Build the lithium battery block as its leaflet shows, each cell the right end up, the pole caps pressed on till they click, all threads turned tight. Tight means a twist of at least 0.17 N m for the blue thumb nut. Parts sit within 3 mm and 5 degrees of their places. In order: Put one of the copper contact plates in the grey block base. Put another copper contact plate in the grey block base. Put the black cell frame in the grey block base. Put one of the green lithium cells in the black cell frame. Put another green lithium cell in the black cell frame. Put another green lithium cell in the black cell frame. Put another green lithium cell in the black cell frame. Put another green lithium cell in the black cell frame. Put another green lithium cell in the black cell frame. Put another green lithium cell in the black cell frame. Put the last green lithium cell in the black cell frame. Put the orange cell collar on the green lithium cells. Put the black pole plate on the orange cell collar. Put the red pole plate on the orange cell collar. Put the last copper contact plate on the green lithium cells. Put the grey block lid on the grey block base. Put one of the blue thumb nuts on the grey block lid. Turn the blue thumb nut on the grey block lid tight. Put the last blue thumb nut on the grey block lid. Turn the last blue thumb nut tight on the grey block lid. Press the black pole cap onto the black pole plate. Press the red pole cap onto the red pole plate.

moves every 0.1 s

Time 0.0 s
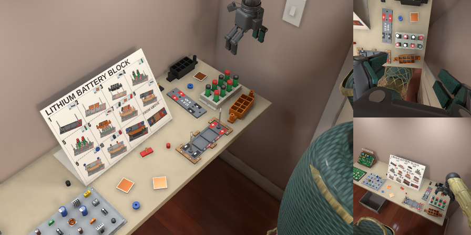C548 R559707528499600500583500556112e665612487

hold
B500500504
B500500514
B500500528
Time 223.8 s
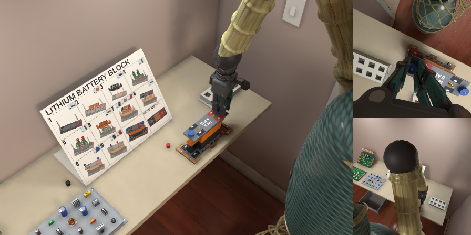C548 R538745488499600500442500419020e569578448

R500499500500501500500
hold
R500499500500499500513
hold
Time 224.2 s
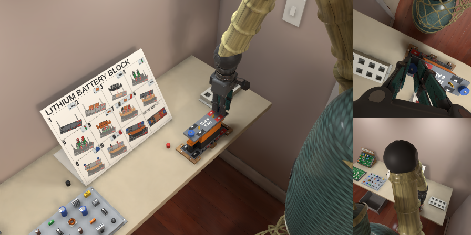C548 R538745488499600500442500419020e569578448

R500499499500497500500
R500497499500481500500
R500494499500461500500
R500493500500449500500
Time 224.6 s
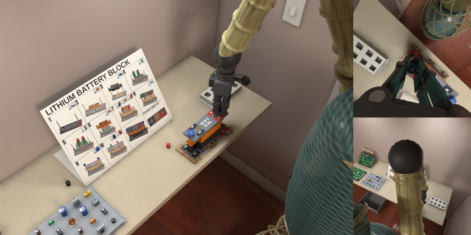C548 R538743488500600500477500403026e571577451

R501493500500446500500
R501496500500446500500e519495530
R500499500500446499500e517497532
R499500500500446499500
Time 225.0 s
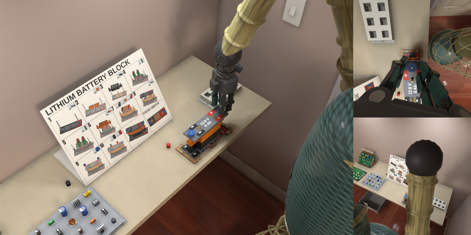C548 R538742488500600501556500417033e579574463

R500500500500446500500
R500500499499446500500
R500500499499446500500
R500500500500446500500e517504533
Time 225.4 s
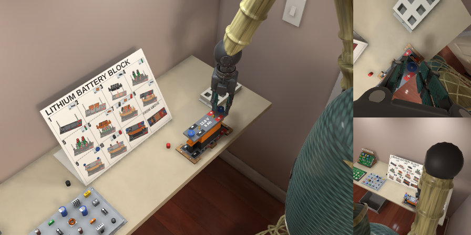C548 R538742488500600500599500483033e586575476

R500500500500446500500
R500500500500446500500
R500500500500446500500e518509537
R500501500500446500500
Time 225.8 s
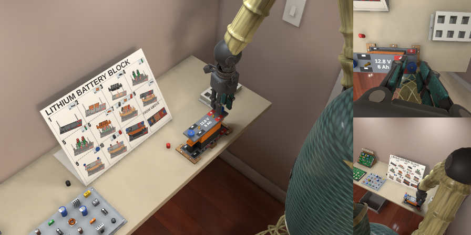C548 R538742488500600500579500561033e593578492

R500503500500447500500e517515541
R500505499500455500500
R500507499500467500479
R500505499500482500500e501508514
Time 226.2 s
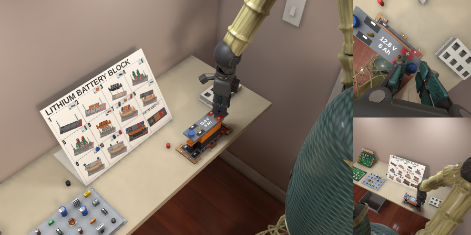C548 R538744488500600500532500595022e598584506

R500501499500496500500e500503504
R500500500500518500500e493494486
R500500499500540500500e484488469
R500500499501551500500
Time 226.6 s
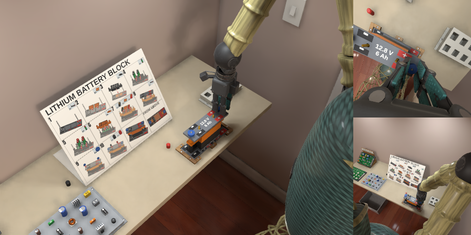C548 R538744488499600500555501584020e595582502

R500500499501554499500
R500500500500554499500e481490462
R500500500500555500500e483492466
R501500500501555500500
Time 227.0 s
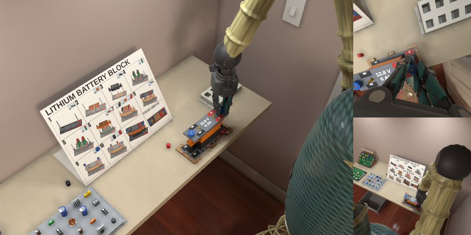C548 R538745488499600499600501508020e588577486

R500500500501554499500
R500500500501554499500e484497469
R500500500501553500500
R500500500500554500500
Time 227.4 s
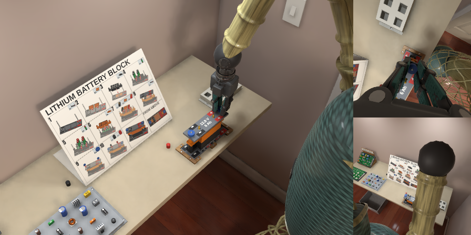C548 R538745488499600500581500441020e581576473

R500500500500554500500
R500500500501554500500
R500500500501554499500e484502469
R500500500501553499500
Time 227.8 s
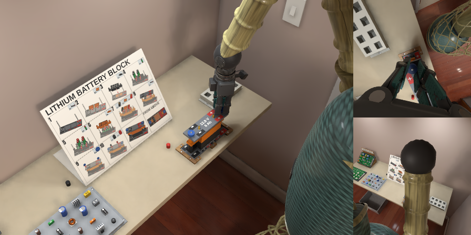C548 R538745488500600500512500401020e575576461

R500500500500552500500
R500500500501544500500
R500499500501532500500
R500499500500519500500
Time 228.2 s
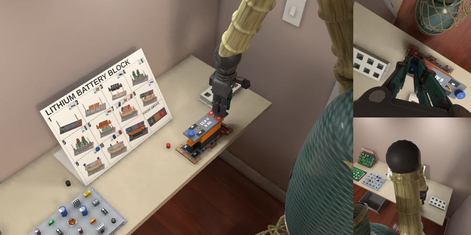C548 R538745488499600500447499415020e570578450

hold
hold
R500499500500499500513
R500499499500494500500
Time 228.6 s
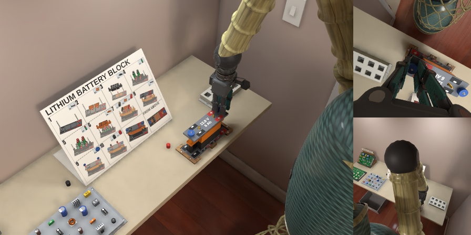C548 R538745488499600500446499416027e569578448

R500496499500476500500
R501494500500458499500
R501494501500448500500e520492526
R500496500500446500500e520493531
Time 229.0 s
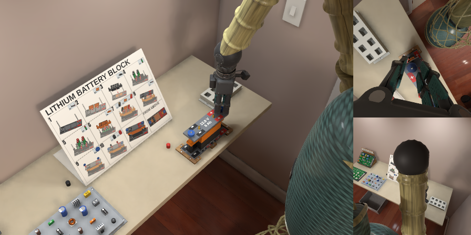C548 R538742488500600500505500400033e575575455

R500498500500445500500e518496531
R500499500500446500500
R500500499500446500500
R500500499500445500500e516501531
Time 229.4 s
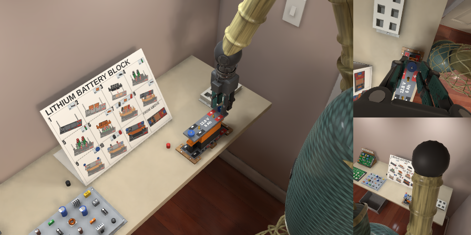C548 R538742488500600500570500428033e581574468

R500500500500445500500
R500500501500446500500
R500500500500446500500e517504534
R500500499500446500500
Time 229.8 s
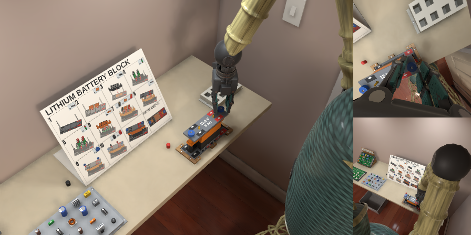C548 R538742488499600500599501513033e588575482

R500500499500446500500
R500500500500446499500e519511540
R500501500500445499500
R500503500500448500500e517517542
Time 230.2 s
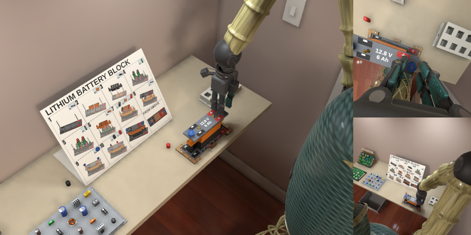C548 R538742489500600500558500581033e596580499

R500506500500458500500
R500507499500469500479
R499504499500485500500
R500501499500500500500
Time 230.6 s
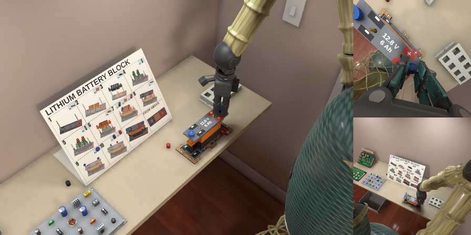C548 R538744488500600500525500597021e599585509

R500500499500523500500
R500500499500542500500e484486468
R500500499500552500500
R500500499501555500500e479486459
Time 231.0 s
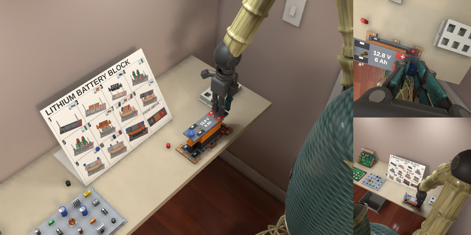C548 R538745488499600500576501565021e593581498

R500500500501555500500
R500500500500554500500
R500500500500554499500
R500500500501555499500
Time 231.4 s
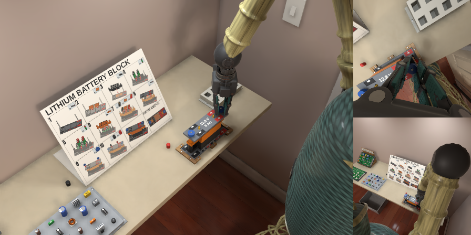C548 R538745488499600499599500488021e586577483

R500500500501555499500e483496466
R500500500501554500500
R500500500501553500500
R500500500501553500500
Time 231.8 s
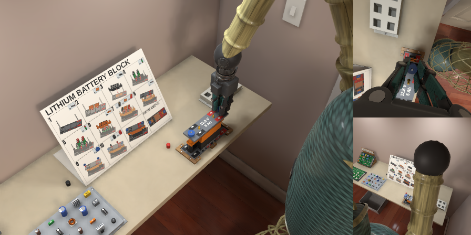C548 R538745488499600500560500420021e579576469

R500500500500554500500e485500472
R500500500500554500500e485501473
R500500500500554499500
R500500500500552499500e484504469
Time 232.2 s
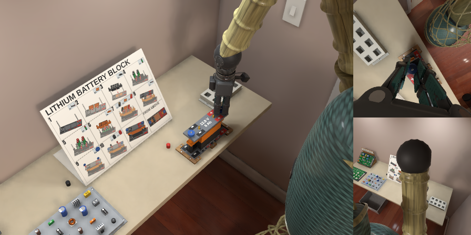C548 R538745488499600499482499402021e573576457

R500500499501542499500
R500500499501530500500
R500500500501516500500
hold
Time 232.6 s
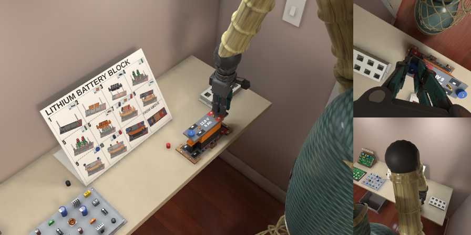C548 R538745488500600500447500415021e569578449

hold
R500500500500498500513
R500499500500494500500
R500496500501477500500e510495511
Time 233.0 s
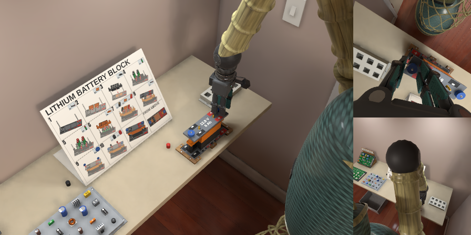C548 R538745488500600500454500411034e569578449

R500493499501459500500e518492520
R501493500500449500500
R501496500500447499500
R500498500500447499500
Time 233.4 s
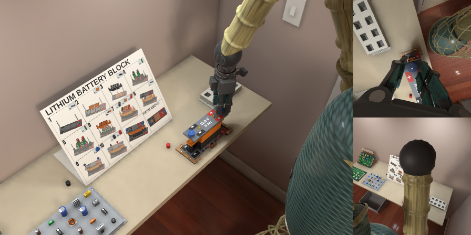C548 R538742488500600501527501404034e577575459

R499499499500447500500
R500500500499447500500e518500534
R501500500499446500500
R500500500500447500500
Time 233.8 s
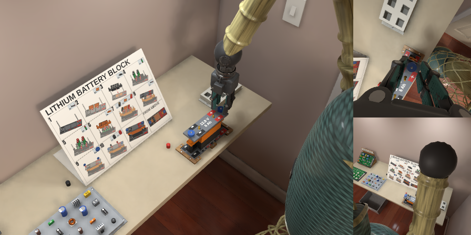C548 R538742488500600500589500454034e584574472

R500500499500447500500e515503531
R499500499500447500500
R500500501500447500500e517506536
R500500500500446500500
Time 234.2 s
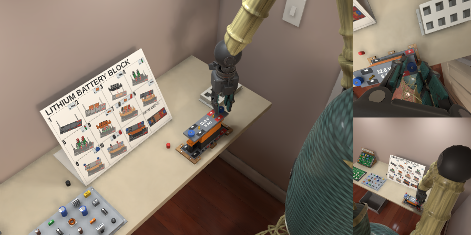C548 R538742488500600500595500531034e590576486

R500500499500447500500
R500501499500447500500e519514540
R500504500500449500500
R500506501500458500500e510517534
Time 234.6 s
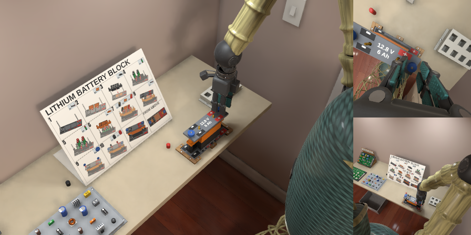C548 R538743489499600500546500589034e598582503

R500507500500471500479e504513524
R500504499500485500500e500507512
R500501498500500500500e497501499
R500500499500523500500e490492481
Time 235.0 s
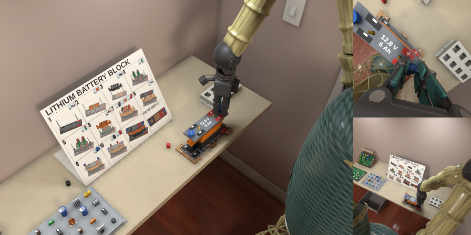C548 R538745489499600500534500594022e598585509

R500500499500543500500
R500500499500553499500e479485459
R500500499501555499500e480487460
R500500500501555500500
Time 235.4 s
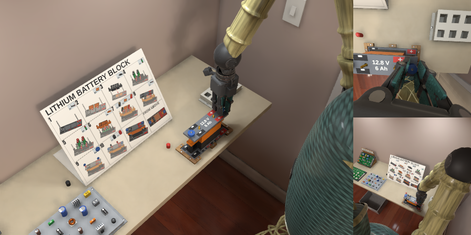C548 R538745488500600500585500553021e591579493

R500500500500555500500
R500500500500555500500
R500500500501555500500e482495466
R500499500501555499500
